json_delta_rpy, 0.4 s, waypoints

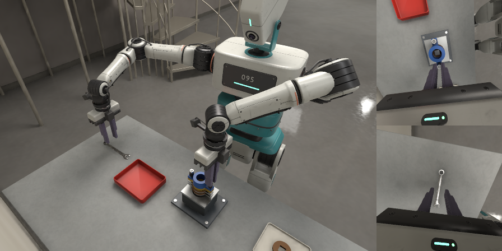R 434 -494 922, 0 0 -100, -100 9 0, 35. L 474 34 1017, 0 0 -100, -99 16 0, 12. Base. Camera 952 241 1671, -66 -41 -63, -53 85 1

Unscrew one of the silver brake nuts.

{"right": {"position": {"x": 0.6, "y": 0.1, "z": -0.6}}, "left": {"position": {"x": 0.9, "y": 0.2, "z": -0.1}, "rotation": {"roll": 0.4, "pitch": 0.2, "yaw": 2.1}, "grip": 0.21}, "base": {"forward": 0.2, "left": 0.0, "turn_left": 0.0}}
